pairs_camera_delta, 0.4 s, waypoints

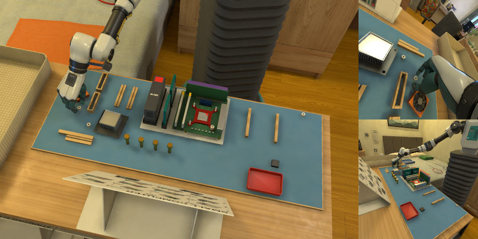R -352 -48 1314, -4 56 83, -45 73 -51, 14, tips 15 27 124, 15 66 126, 6 44 74, -10 40 66, -21 39 60. Base. Camera 1113, 5 -55 -83

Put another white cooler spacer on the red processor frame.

position x=+0 y=+3 z=+4 rotation rx=+0.2 ry=-0.3 rz=+0.2 grip=+1 thumb thumb_x=+0 thumb_y=+0 thumb_z=+0 index index_x=+0 index_y=+0 index_z=+0 middle middle_x=+0 middle_y=+0 middle_z=+0 ring ring_x=+0 ring_y=+0 ring_z=-1 little little_x=+0 little_y=+0 little_z=+0 | base forward=+0 left=+0 turn_left=+0.0
